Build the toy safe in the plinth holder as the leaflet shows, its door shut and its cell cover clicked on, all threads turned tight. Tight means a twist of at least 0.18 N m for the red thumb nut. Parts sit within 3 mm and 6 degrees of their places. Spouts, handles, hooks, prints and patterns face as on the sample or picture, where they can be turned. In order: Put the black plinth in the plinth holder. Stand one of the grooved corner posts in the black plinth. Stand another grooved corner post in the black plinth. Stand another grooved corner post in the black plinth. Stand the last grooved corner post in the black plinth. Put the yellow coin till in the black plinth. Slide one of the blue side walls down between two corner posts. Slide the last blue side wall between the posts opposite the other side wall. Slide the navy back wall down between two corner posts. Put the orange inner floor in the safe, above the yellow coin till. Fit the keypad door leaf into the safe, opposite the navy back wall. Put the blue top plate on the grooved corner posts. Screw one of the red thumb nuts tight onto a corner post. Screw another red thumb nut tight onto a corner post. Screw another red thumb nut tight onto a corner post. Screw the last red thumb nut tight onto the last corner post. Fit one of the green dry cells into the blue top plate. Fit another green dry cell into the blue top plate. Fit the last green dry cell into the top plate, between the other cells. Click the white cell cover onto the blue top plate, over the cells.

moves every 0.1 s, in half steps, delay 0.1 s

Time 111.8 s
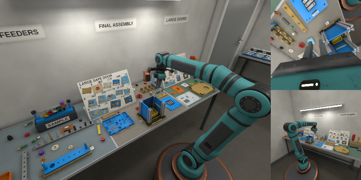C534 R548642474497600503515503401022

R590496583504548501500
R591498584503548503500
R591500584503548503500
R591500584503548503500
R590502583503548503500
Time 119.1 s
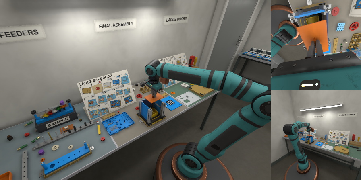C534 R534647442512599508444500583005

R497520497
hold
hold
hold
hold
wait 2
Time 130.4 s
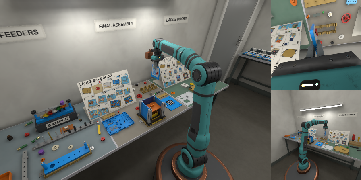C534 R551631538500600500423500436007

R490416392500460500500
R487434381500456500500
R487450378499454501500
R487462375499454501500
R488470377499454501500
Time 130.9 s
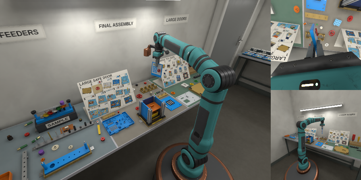C534 R549618514500600500447500415007

R488478377500454500500
R488484377500454500500
R487490375500454500500
R487494375500454500500
R488496377499454501500
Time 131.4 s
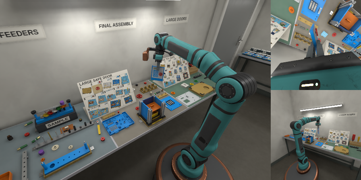C534 R546615488500600501479501402007

R488498377499452501500
R487500378499452501500
R487502378500454500500
R488502377500454500500
R488504377499454501500
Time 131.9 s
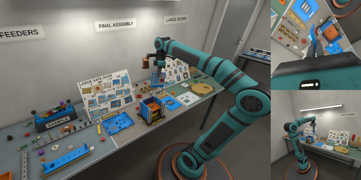C534 R544616462500600501514501401007

R488506377497454500500
R488510377497454500500
R487518378499454501500
R490530384499456501500
R492562412499466501500
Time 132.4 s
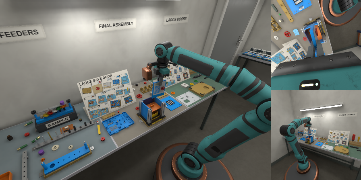C534 R541618439500600501544501410007

R495592446499478501500
R497618475
R499630490
R500630497500500500500
R501622499
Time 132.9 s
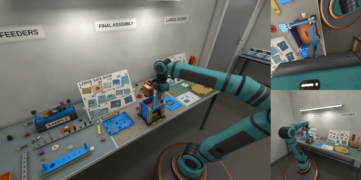C534 R541640429500600500555500417007

R501600499
R501574499
R501542499
hold
hold
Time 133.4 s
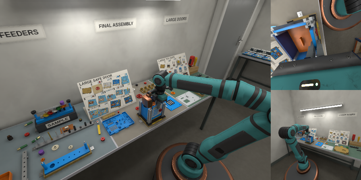C534 R541658429500600500555500416007

hold
R500498500
hold
hold
R501500501
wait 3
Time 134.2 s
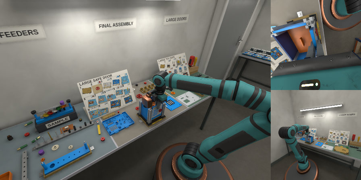C534 R541659430500600500555500416007

R501504499
R503510500
R503514500
R503514500
R501512499
R500510500
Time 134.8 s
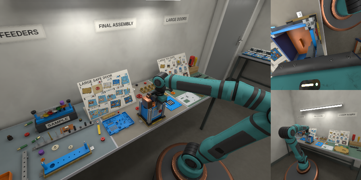C534 R541661430500600500555500416007

hold
hold
hold
R501500499501500501509
hold
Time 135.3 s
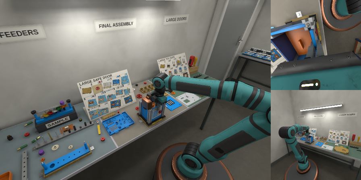C534 R541662430500600500555500416007

hold
R501500499500500500509
hold
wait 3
R500500500500500500512
hold
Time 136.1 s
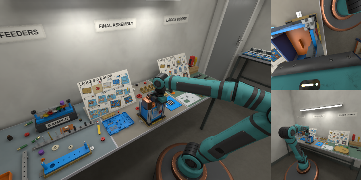C534 R541662430500600500555500416020

hold
hold
hold
R501498499
hold
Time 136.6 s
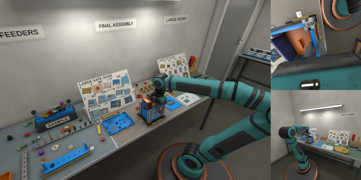C534 R541662430500600500555500416020

hold
hold
hold
R501498499
hold
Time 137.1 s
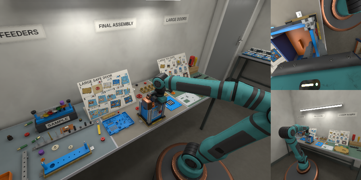C534 R541662430500600500555500416020

hold
hold
R501480499
R501458499
R501434499
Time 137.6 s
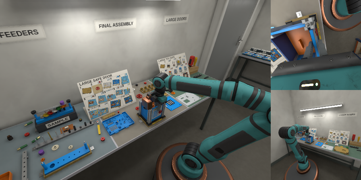C534 R541660430500600500555500416020

R504422501
R517420517
R532426538500500500540
R555442567500500500540
R571460590500500500540
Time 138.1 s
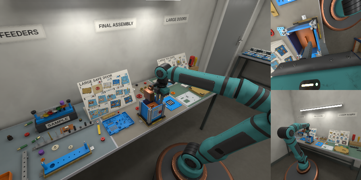C534 R544645434499600500555500416037

R584476603500500500522
R587488608
R588498610
R588508610
R587526608
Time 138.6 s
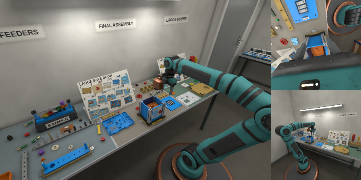C534 R562642458498600499555500417070

R583548604
R574572593
R564594577
R550612560
R538624544
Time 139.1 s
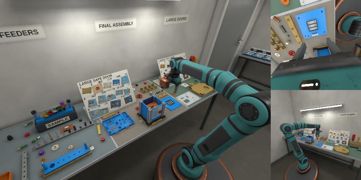C534 R576654476499600499555500416070

R525630529
R517628517
R508606506
R504580501
R501546499501500499500
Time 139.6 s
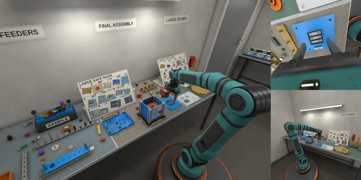C534 R580682481499600500555500416070

hold
hold
hold
hold
R500510500
R500522500
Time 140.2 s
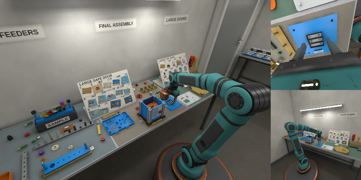C534 R580685481500600500555500416070

R500528500
R501524499
R500516497
hold
hold
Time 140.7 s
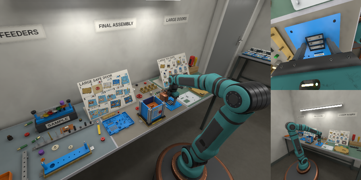C534 R580690481500600500555500416070

R501498499
R501498499500500500460
R501498499500500500460
R501498499500500500460
R501498499500500500490
R501498499500500500490
R501498499500500500490
hold
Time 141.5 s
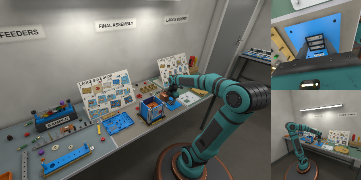C534 R580690481500600500555500416056

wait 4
R499480499
R499460499
R499434499500498500500
R499414496
R496392493500494500500
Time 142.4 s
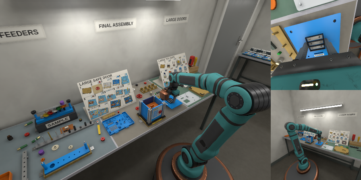C534 R580681481500600500556500417056

R490378487500488500500
R480370480500480500500
R471370473500472500500
R462386467500464500500
R456402461500458500500
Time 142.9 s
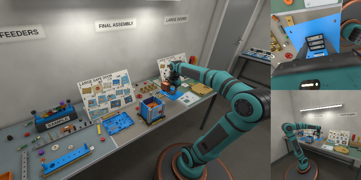C534 R575655477500600500568500427056

R454424459500456500500
R452442457500454500500
R452458457499454501500
R451468459499452501500
R451478459499454501500
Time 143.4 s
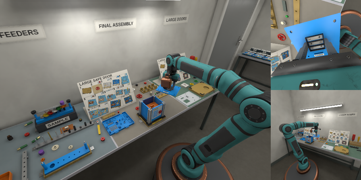C534 R566643469500600500587500450056

R451484459500454500500
R452490457500454500500
R452494457500454500500
R452496457499454501500
R452498457499452501500
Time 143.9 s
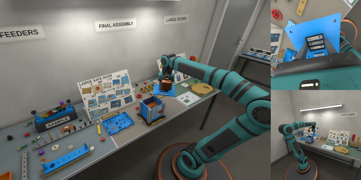C534 R554641460500600500599500486056

R452498457499452501500
R452498457500454500500
R452500457500454500500
R452500457500454500500
R452502457499454501500
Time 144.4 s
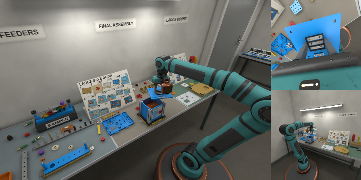C534 R545641452501600500598499518056

R452504457499454501500
R454506459499454501500
R456510461501458501500
R466518471501468501500
R479526481500480500500
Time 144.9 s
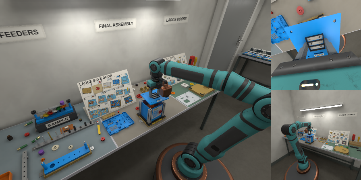C534 R534644442500600501586500551056

R490520490499490501500
hold
hold
R501498499
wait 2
R501504499
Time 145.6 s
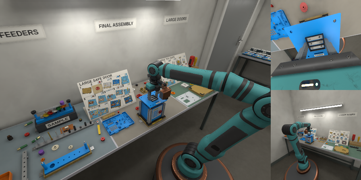C534 R533647441500600500584500555056

R501512499
R501514499
R501514499
R501512499
R501512499
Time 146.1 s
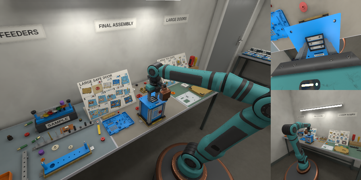C534 R533650441500600500584500555056

R501512499
R501512499
R501510499
R501510499
hold
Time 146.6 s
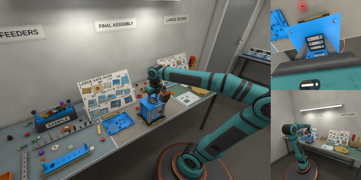C534 R533653441500600500584500555056

hold
hold
R501500499500500500513
hold
hold
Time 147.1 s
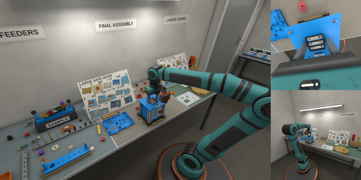C534 R533653441500600500584500555069

hold
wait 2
R501480499
R501460504500500500468
R501446535501508501500
R501446572501518501500
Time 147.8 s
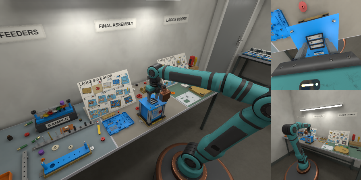C534 R533648443500600500584500554039

R499458607500526500500
R499470627500530500500
R499482636501534501500
R502488639501534501500
R502490639501534501500
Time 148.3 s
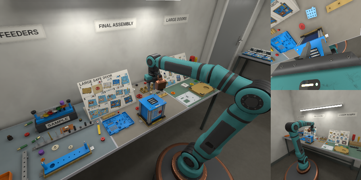C534 R532642469499600500594501534037

R502492641501534501500
R499494641501534501500
R500496640503536500500
R500498640503536500500
R500500640501534501500
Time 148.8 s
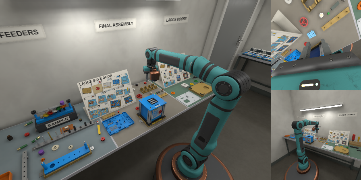C534 R531641496498600500599502512037

R500504640501534501500
R499510639501534501500
R500518637501534501500
R499524636501534501500
R500534632501532501500
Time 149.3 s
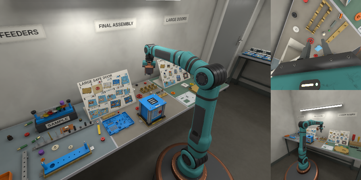C534 R531644526497600501599503486037

R499546627501532501500
R499560622501530501500
R498576612501528501500
R499592596501524501500
R498606578501520501500
